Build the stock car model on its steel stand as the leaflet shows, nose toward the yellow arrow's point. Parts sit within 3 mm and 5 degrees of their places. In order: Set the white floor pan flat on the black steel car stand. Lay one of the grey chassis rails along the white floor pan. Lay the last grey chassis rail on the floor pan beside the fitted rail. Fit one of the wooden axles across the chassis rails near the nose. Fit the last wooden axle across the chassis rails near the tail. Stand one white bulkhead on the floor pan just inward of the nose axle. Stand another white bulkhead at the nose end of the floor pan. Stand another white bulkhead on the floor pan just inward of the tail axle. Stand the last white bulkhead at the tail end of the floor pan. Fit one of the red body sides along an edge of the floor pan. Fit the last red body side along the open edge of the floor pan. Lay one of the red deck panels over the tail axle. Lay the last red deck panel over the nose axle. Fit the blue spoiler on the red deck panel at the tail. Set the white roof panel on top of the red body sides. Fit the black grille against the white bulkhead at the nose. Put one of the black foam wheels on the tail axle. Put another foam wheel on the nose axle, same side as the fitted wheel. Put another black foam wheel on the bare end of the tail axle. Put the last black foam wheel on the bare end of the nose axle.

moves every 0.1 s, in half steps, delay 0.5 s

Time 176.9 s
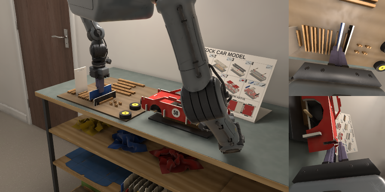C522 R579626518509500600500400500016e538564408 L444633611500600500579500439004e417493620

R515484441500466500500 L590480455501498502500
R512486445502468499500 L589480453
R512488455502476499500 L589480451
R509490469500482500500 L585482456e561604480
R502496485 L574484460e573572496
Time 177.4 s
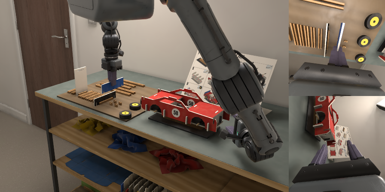C522 R582621500478500598501400500078e556553403 L465622599500600500579500439004e412501616

L564484467e575542510
R497500502 L560486467e582516524
Re500496493 L561486469e589494536
L562486470e593482538
L556490472e587482530
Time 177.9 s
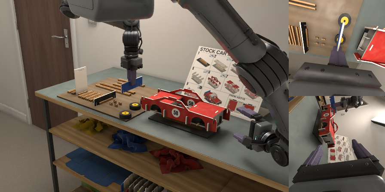C522 R585618489459500591500400500094e568546408 L489617586500600501580500439004e421532608

L543502478e566490515
L528516485e539498506
L514514491
hold
hold
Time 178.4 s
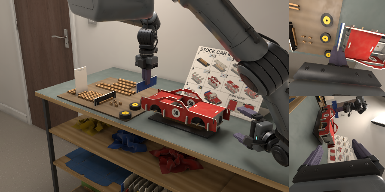C522 R584618490459499591500400500094e568545407 L506613577500600501580501439004e446532615

hold
hold
hold
hold
hold
hold
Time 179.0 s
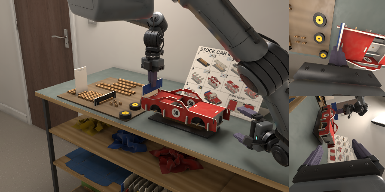C522 R584618490459500591500400500094e568545407 L509616575500600500580501439004e452532616

L501506497
L501512497e502496503
L502516499499500498500e503492505
R500500500 L501516502e502494503
L500514500e504496502
L500512500e504496502
L500510500e505494504
L500508500e507494503
L500508500
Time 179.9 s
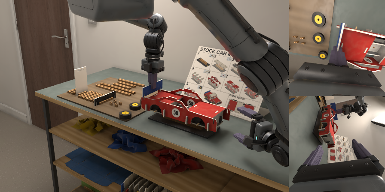C522 R584618490459500591500400500094e568545407 L509618575500600500580500439004e452531616

L500508500
hold
hold
hold
L500504500
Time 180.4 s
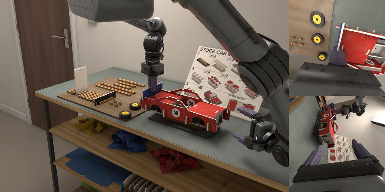C522 R584618490459500591500400500094e568545406 L510621575500600500580500439004e453530617

L500510500
L500510500
L500506500500500500514
hold
hold
hold
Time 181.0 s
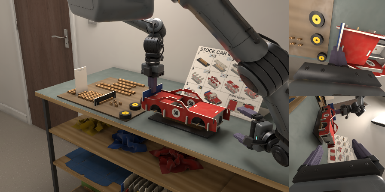C522 R584618490459500591500400500094e568545406 L509623575500600500579500439004e453531616

hold
hold
hold
hold
L497474502500498500540
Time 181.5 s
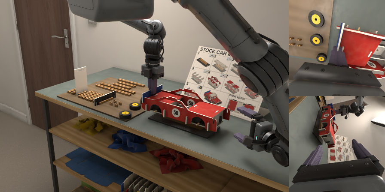C522 R584618490459500591500400500094e568546406 L509624575500600500580500439014e453531616

L488454507503494501540e500470514
L468466520508484502540e488462519
L448488533513474501540e469470515
L436500538514470503540
L435502539514468503540
L436502541513468501540
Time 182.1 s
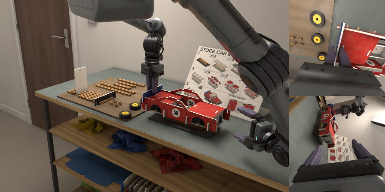C522 R584618490459500591500400500094e568545407 L508619575500600501581500441018e453528618

L434504542514468503530
L436502541515468502500
L436502538515468502500
L433502540514468503500
L435502539514468503500
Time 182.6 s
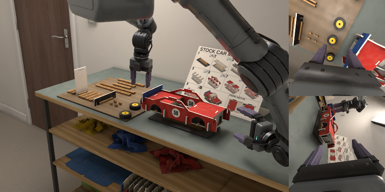C522 R584618490459500591500400500094e568545406 L492618586496599513594508467078e442520621

L435502539515468502500
L435502539515468502500
L433502540514468503500
L435502539513468501500
L434502537514468503500
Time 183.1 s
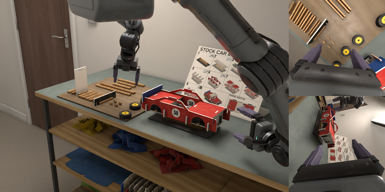C522 R584618490459500591500400500094e568545406 L474618597488596524599512499094e432514621

L434500537514468503500
L436500538515468502500
L434500537515470502500
L434502537514470503500
L434502537513468501500
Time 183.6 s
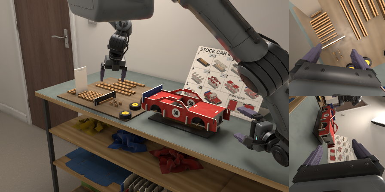C522 R584618490459500591500400500094e568545406 L455619609477592532594512531094e424507621

L435502536514468500500
L434500534514468503500
L434504534514468503500
L439508534513472501500
L453520527507484500500
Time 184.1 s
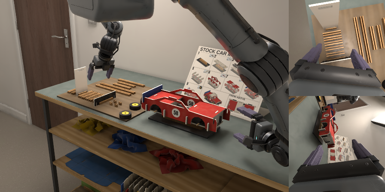C522 R584618490459500591500400500094e568545406 L437619620465587536580507560094e419500620

L470528519503494501500
L488520510
hold
L500500500
hold
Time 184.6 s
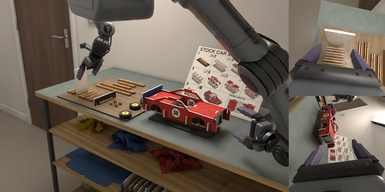C522 R584618490459500591500400500094e568545406 L421622629455582535562500579094e417498619

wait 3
L493516507
L482532513
L481536512
L484530512
L491518508
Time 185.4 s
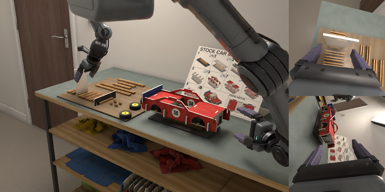C522 R584618490459500591500400500094e568545406 L419624630455582535561500579094e417499619

L497506502
hold
L500500500500500500460
L500500500500500500460
L500500500500500500460
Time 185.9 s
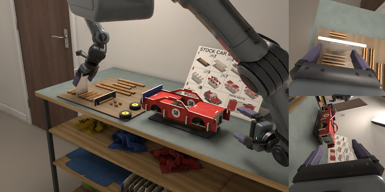C522 R584618490459500591500400500094e568545406 L415632634455582535561500579094e418504619

L500500500500500500460
L500500500500500500490
L501500502500500500490
L501500502500500500490
hold
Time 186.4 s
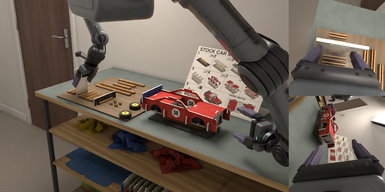C522 R584618490459500591500400500094e568545406 L415632633455582535561500579080e418504619

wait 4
L499472498
L506448498499500498500
L534448498498496489500
L565462494496490479500
L586476493494488471500
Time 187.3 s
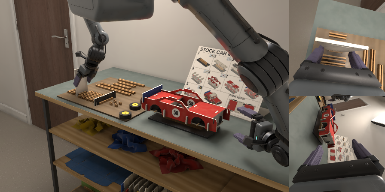C522 R584618490459500591500400500094e568545406 L415632634455582535561500579079e418504619

L595486492492486469500
L598490490494486468500
L601490491493486467500
L599490492493486467500
L600488494494486468500
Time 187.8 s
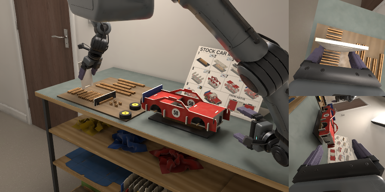C522 R584618490459500591500400500094e568545406 L428621632465589530556494583079e415492619

L599488492494486468500
L600488494493486467500
L600488494493486467500
L598486490494486468500
L596486484494484468500
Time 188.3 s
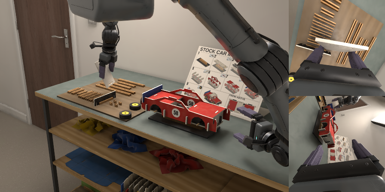C522 R584618490459500591500400500094e568545406 L455618629490597521541485590079e415490619

L596486480495482470500
L592486470496480472500
L587486457497478473500
L578488448498474475500
L573488440498470478500
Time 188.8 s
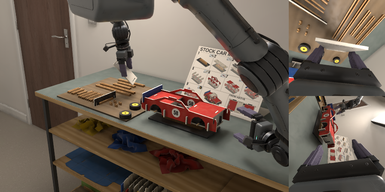C522 R584618490459500591500400500094e568545406 L483614626518597515521481596079e417493620

L565490431498470482500
L558490423498468485500e535550504
L553492419499468487500e543558501
L553492419500468488500e547570496
L551494416498466489500e553580490
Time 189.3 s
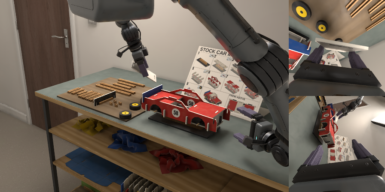C522 R584618490459500591500400500094e568545406 L506610613537591519493482598079e421501621

L551492416499466487500e561584480
L550492419500468488500e560594467
L549492417498468489500
L549492417497466488500
L548492418500466488500
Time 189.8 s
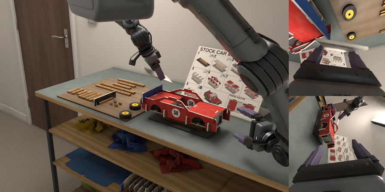C522 R584618490459500591500400500094e568545407 L521608590541586530461487591079e433519619

L550490421500468488500
L546494426500470488500
L531510447500478493500
L518524472500488496500
L505518490
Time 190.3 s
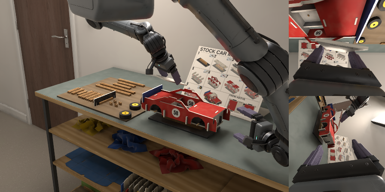C522 R584618490459500591500400500094e568545407 L534606567539582541433495574079e450545605

L502506499
hold
L500500500
hold
hold
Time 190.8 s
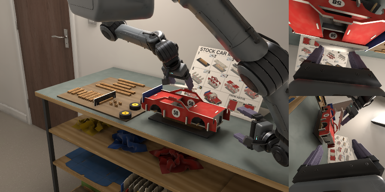C522 R584618490459500591500400500094e568545407 L541608555537580548421500561079e465552597

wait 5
L502504503
L505506504
L504506502
hold
L499502498
L498502497
L497502495
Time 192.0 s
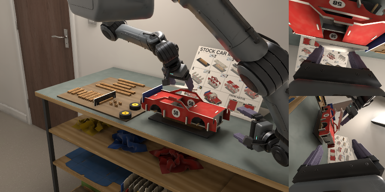C522 R584618490459500591500400500094e568545407 L542609555537580548421500561079e465552597

L496502493502500499500
L496506493506500494500
L497510495511500491500
L498514497518500487500
L496518498523500483500
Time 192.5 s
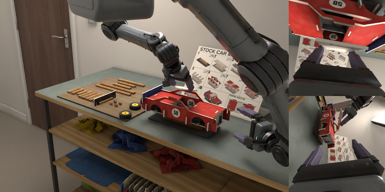C522 R584618490459500591500400500094e568545407 L542610555537580548421500561079e466552597

L497516499523500483500
L497514499518500487500
L499508498512500493500
L500504500
L501504502502498499500
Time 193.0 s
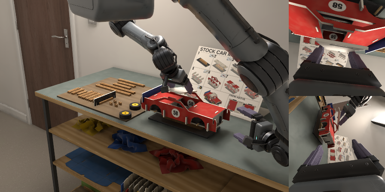C522 R584618490459500591500400500094e568545407 L541612553544570556421500561079e481546598

L503504505
L504504507
L505504508
L505502508
L504502507
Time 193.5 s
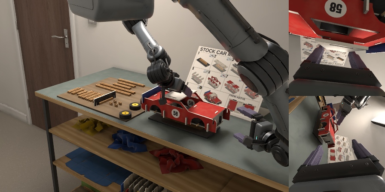C522 R584618490459500591500400500094e568545407 L541614553550559564421500561079e489545595

L503502505
hold
L499500498
L497500495
L496502493502500499500
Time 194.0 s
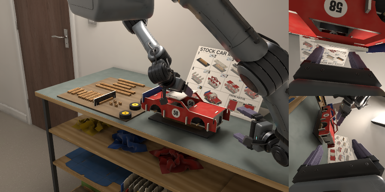C522 R584618490459500591500400500094e568545407 L542615555549558565421500561079e489544595

L496502493
hold
hold
hold
hold
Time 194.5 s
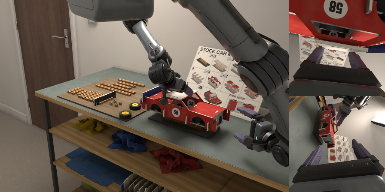C522 R584618490459500591500400500094e568545407 L542615554550558565421500561079e489544595

hold
L500502500503502498500
L500502500506502494515
hold
hold
hold
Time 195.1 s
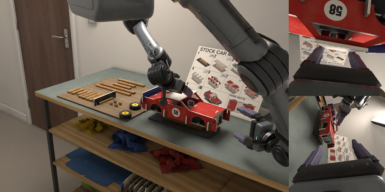C522 R584618490459500591500400500094e568545407 L541615554550557565421500561079e489545594

hold
hold
hold
hold
L495476496
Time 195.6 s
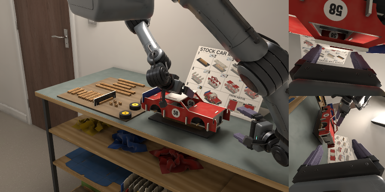C522 R584618490459500591500400500094e568545407 L541615554552554566421501561094e492544594

L486452497499498503460e467506516
L460462518489492509460
L431482541480488513460
L418494554475486513500
L417500555475486516460
L414504554473486517460
L411508554475486516460
L409510550476490515464
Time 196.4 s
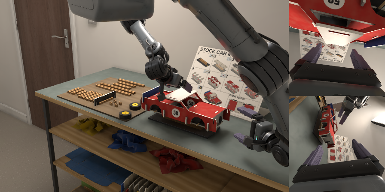C522 R584618489459500591500400500094e568545407 L535608556546561565419500558094e478544602

L411512542478494514500
L423512532483496511500
L437514523487498506500
L445514518489500505500
L435516520488502507500e427460489
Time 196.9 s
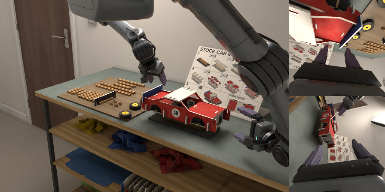C522 R584618490459500591500400500094e568545407 L511609572527581552412500547042e443534614

L416524520486506509500e425444490
L403530519486508509500e451428505
L404530520487510506500e476428510
L405530518487510506500
L401530513488510507500
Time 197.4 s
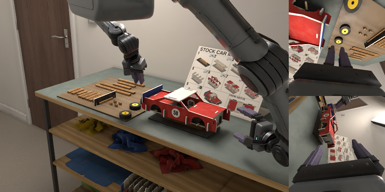C522 R584618490459500591500400500094e568545407 L492612580519590540411499545018e421521615

L403532514488510507500
L403532514487510506500
L404532513487510506500
L409532513490510506500
L433536509492506505500
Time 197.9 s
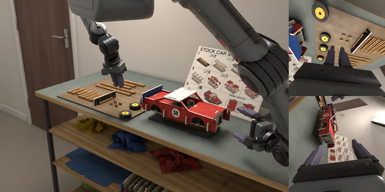C522 R584618490459500591500400500094e568545407 L465621586515595527415498553018e413502617

L465540505
L488532500498502501500
L497514499
hold
hold
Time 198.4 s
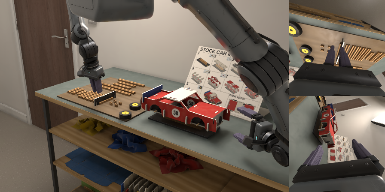C522 R584618490459500591500400500094e568545407 L439630590511598515420499561018e412496617

hold
L501518502
L502536503
L503542501
L501536502
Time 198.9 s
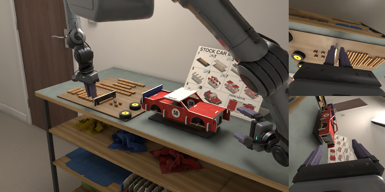C522 R584618490459500591500400500094e568545407 L437635590511598514421500562018e411499616

L501520502
hold
L501500502
L501500502500498500482
hold
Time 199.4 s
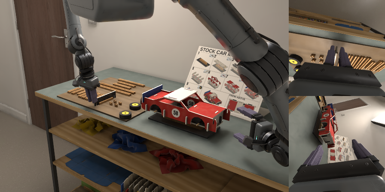C522 R584618490459500591500400500094e568545407 L437643591510598514421500562018e411507614

L500500500
hold
hold
hold
hold
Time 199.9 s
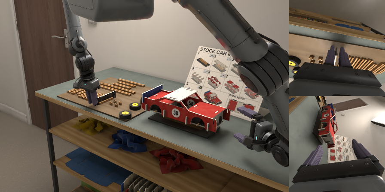C522 R584618490459500591500400500094e568545407 L437644591510598514421500561016e411507614

hold
L500474500
L502446499
L515428493501502497500
L533424481500504496500
L559440465497508492500
L582462453497510488500
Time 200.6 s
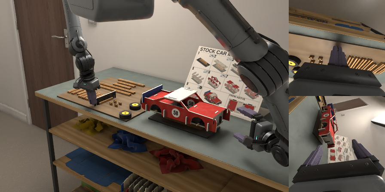C522 R584618489459500591500400500094e568545407 L437642591510599514421500561004e411505615

L591472445498510485500
L592472447498510485500
L590472448498512485500
L590472448498512485500
L590470448498510485500
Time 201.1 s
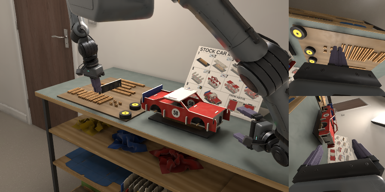C522 R584618490459500591500400500094e568545407 L449625584517598512424505565004e412495617

L588470449496510486500
L587470447496510486500
L590470448497510483500
L590470448497512483500
L590472448496512486500
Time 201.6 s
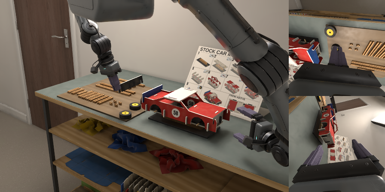C522 R584618490459500591500400500094e568545407 L474617568532595507433517572004e412505616

L589474446497510488500
L589476446498506489500e543578478
L588482444498504494500
L588488444
L585496444499498503500
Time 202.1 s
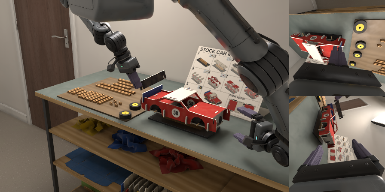C522 R584618490459500591500400500094e568545407 L499608553545589499444529578004e416522612

L583502445502494506500
L578508448503492512500
L571514451502490515500
L568522447503486519500
L577522449506484520500
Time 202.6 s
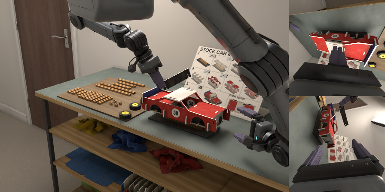C522 R584618490459500591500400500094e568546406 L524604538549587497448532579004e431546601

L578524444505482523500
L575524443505482523500
L574524441505484523500
L573522447504484521500
L555526460503488517500
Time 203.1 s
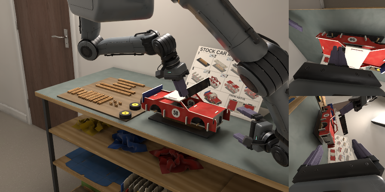C522 R584618490459500591500400500094e568546406 L544609523534594505434520573004e449570563

L530532476502492511500
L511526491
L503512498
hold
hold
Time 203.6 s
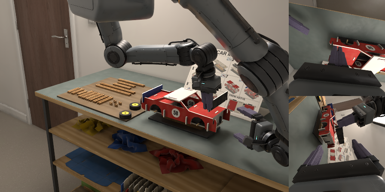C522 R584618489459500591500400500094e568546406 L564616508513598514422501562004e479569543

hold
hold
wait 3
L499506498
L501512497498498501500
L502516499
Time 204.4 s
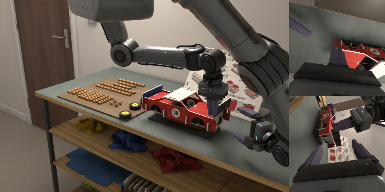C522 R584618490459500591500400500094e568546406 L565619507511598514421500561004e481568542

L500518500500500500500
L498518501
L500516500
L500514500
L500512500
L500510500
L500508500
